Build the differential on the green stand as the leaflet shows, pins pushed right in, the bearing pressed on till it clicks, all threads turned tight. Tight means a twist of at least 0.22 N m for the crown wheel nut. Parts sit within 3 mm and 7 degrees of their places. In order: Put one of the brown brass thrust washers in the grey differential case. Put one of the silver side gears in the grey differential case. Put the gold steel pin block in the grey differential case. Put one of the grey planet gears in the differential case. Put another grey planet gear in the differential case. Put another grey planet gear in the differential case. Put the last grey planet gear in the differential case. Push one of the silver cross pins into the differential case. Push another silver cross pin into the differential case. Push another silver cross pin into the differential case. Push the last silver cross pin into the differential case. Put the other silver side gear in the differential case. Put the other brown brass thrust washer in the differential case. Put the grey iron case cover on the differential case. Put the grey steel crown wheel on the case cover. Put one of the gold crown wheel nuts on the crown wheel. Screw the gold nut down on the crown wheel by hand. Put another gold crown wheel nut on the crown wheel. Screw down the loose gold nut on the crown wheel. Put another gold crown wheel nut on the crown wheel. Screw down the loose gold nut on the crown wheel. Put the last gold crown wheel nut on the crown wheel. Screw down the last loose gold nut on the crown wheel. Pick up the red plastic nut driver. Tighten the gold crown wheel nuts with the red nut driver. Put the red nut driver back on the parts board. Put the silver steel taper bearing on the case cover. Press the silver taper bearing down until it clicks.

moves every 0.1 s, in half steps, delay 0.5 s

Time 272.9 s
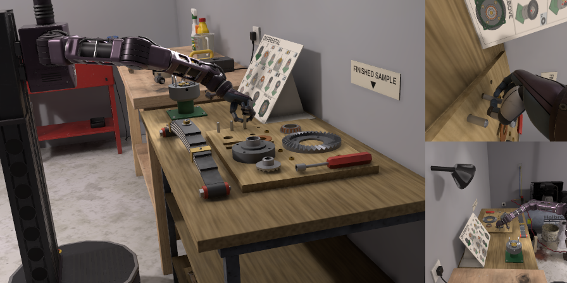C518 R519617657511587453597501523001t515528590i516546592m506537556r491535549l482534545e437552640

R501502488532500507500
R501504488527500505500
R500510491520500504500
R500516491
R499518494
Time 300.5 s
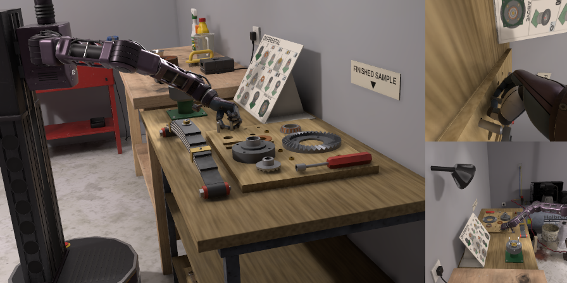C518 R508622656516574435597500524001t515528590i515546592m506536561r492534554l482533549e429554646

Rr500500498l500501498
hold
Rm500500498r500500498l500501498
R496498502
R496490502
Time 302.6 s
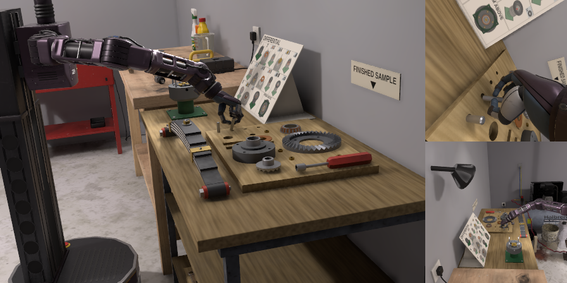C518 R509617654506596473597501523000t515529590i518546592m506537553r492535547l482535543e425551637

R499518494
R500520496500500500500
R500516496t501505498i499494497
R499510498t500502499i499498499
Rt499495502i500505503
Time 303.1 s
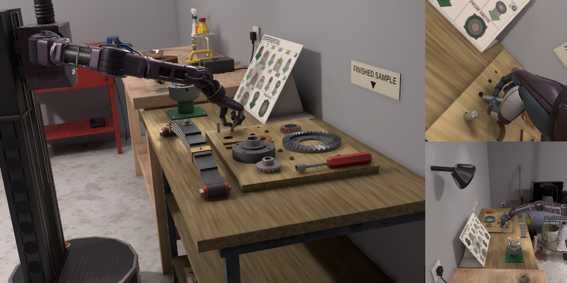C518 R509619651500600500597500523000t516529590i518546592m506537553r492536547l482535542e423557635

Rt500493502i501507503
Rt500493502i501507502
hold
Rt500494503
Rt500495503
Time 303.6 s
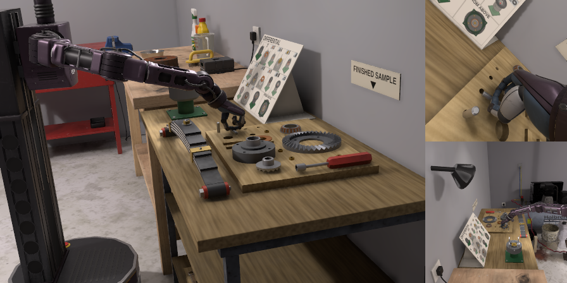C518 R510622650500600500597500523000t516532588i517543590m506537553r492536547l482535542e424560637

Rt499501501i499502500m500499504r500499503l500499501
Ri498502500m500499506l501498505
Rm500499506r500498506l500499503
Rm500500505l500499502
Ri499500500r500499504l501499502
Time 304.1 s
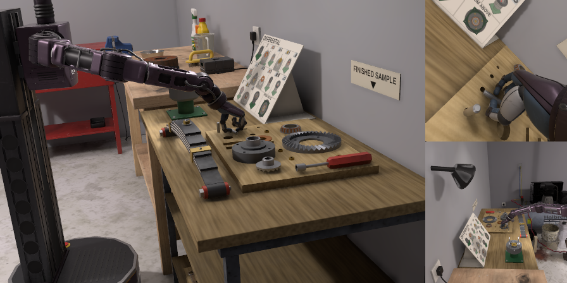C518 R510623650500600500597500523007t516524590i518550592m506537553r492536547l482535542e424560637

R496498502m500500502l501499503
R496500502r500500502
Rt499504501i500495500m500500501l500500503
hold
Ri500495500
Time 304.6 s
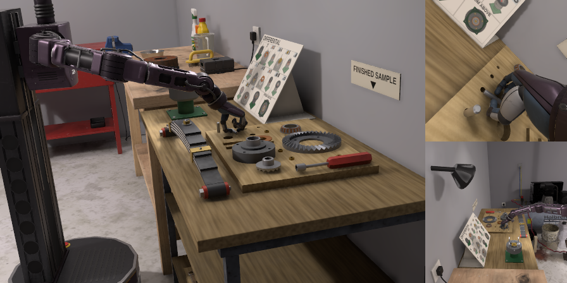C518 R510623650500600500597500523005t515527590i516552592m506536561r492534553l482533546e424560637

Rt500499499i500499499
Rt501502498i501497498l500500499
Rt501505497i501495497m500500498r500500498l500500498
Rt501507497i501494497m500500497l501500498
Rr500500497l501500498
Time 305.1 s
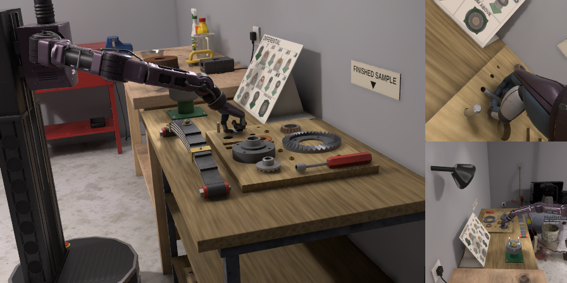C518 R509623650500600500597500523001t514529591i515549592m506536562r492534555l482533550e423560636

R498490501i501494497m500500497l501501498
R498474501m500500497r500500498
R499460503500500500500r500500498l500500498
R497454504m500500497r500500498l500500498
R495450504e499466489
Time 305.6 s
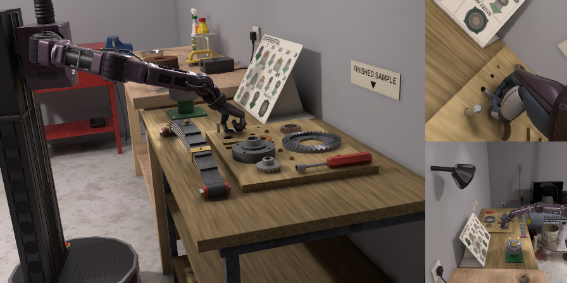C518 R509623650500600500597500523000t515530590i515548591m506536559r492534553l483533548e423560636

R495450507500498500500m500500497r500500498l500500498
R495444507500496500500
R494434510498494501500
R492414515498494501500m500501499r500501498l500501499
R490398520498492501500
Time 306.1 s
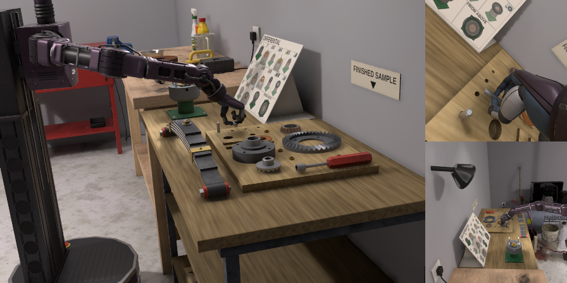C518 R509614650500600500597500523000t515530590i515547591m506536555r492534550l482533545e423555634

R486390527499488503500
R484388532499486503500e495448503
R477402549499478503500e496450506
R468426571496466502500r499501499l500501499
R457456590495456504500
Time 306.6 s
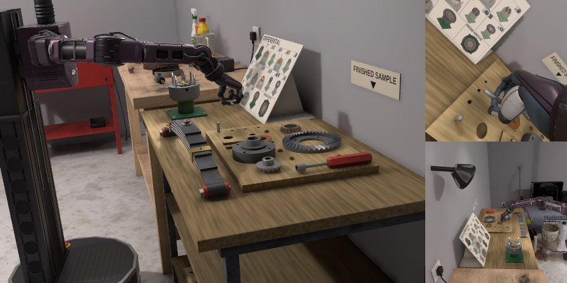C518 R508595653500600499596501528000t515530590i515547591m506537553r492534548l482534544e421545631

R452480603494452505500
R450494608494450505500
R448500609494448505500e515494526
R448500609495448504500e517492532
R447498607494448505500
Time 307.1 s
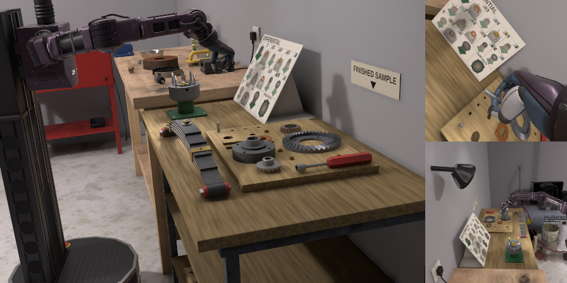C518 R501574667498600496586504551000t515530590i515547591m506537553r491535547l482535543e421535633

R448498609494448505500
R448500609494448505500
R450500608495450504500
R449498607495450504500e524496568
R449500607495450504500e525492579
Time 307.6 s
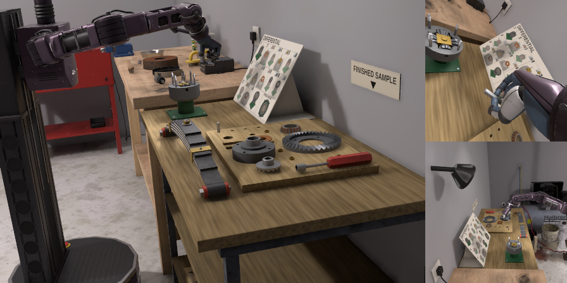C518 R489573694497599489555511583000t515530590i515547591m506537553r491535547l482535542e425533640

R449504607494450505500e517484585
R451514601494452505500e515496586
R457526587495458504500e509498578
R467532565497468504500e507506561
R479528543498480501500e504510540
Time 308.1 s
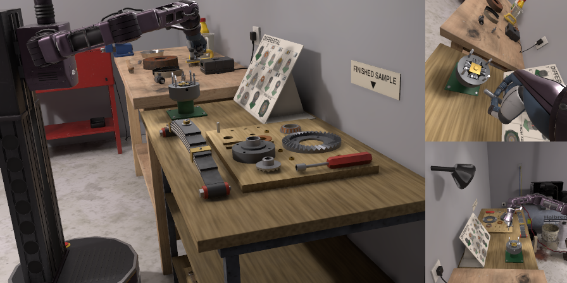C518 R476573721500599483512517598000t515530590i515547591m506537553r491535547l482535542e432532657

R487520524500490500500e503510521
R494510510
hold
R498498501500500500500
hold
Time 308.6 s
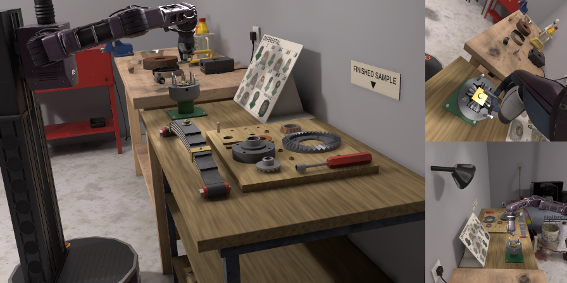C518 R467579741503598479479521595000t515530590i515547591m506537553r491535547l482535542e434532675

hold
hold
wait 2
R479500497
R459502493500502500500
R435502485498504501500
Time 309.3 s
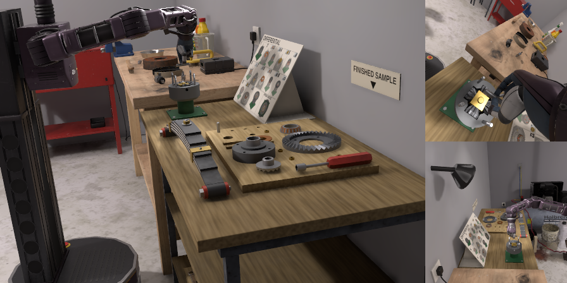C518 R466581742503598480477521595000t515530590i515547591m506537553r491535547l482535542e434533676

R417506480499504503500e489478445
R403512478499504503500
R406522479499504503500
R433546486
R469568495501502502500
R494574501e509534505
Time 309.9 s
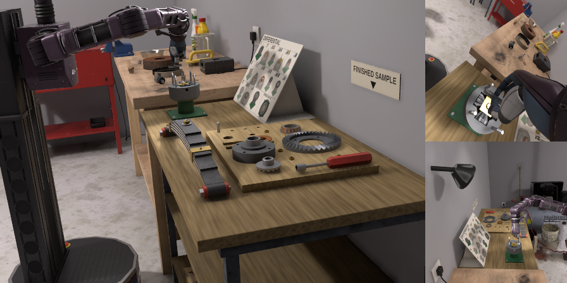C518 R455582739502598479479521595000t515530590i515547591m506537553r491535547l482535542e433530667

R504564503
R509548505
R509536505
R506518504
R502506504
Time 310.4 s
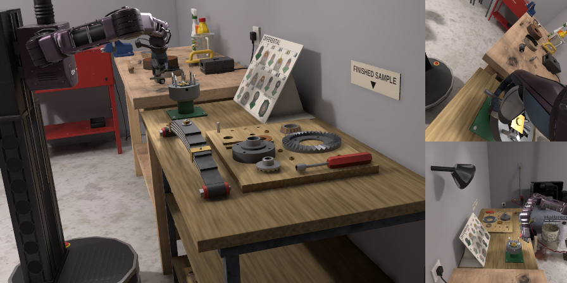C518 R441594736501598479481521596000t515530590i515547591m506537553r491535547l482535542e432533660

hold
hold
hold
hold
hold
